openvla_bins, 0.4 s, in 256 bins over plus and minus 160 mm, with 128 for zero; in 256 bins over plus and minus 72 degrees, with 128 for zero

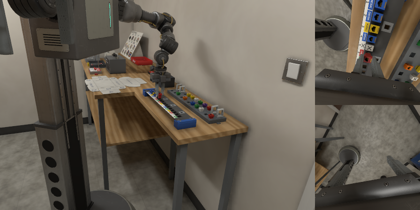R -161 -90 298, -3 93 37, -24 35 -91, 110. L 13 -71 1276, -3 93 37, 93 -11 35, 22. Base. Camera 479, 3 -93 -37

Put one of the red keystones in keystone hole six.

128 128 128 128 128 128 255 127 136 131 128 128 128 27 128 128 128
